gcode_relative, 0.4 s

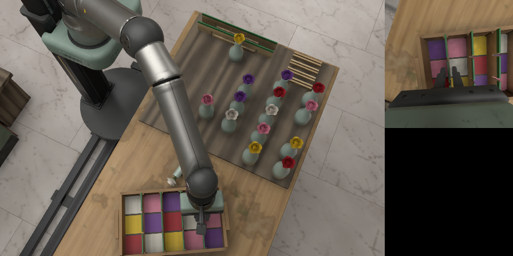R 648 -419 912, 14 -24 -96, -88 -48 -1, 16. Base. Camera 665 -517 1946, -14 30 -94, 91 42 0

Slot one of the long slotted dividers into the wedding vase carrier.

G91 G1 X-24.7 Y32.4 Z38.0 A0.2 B0.5 C3.9 S15.9
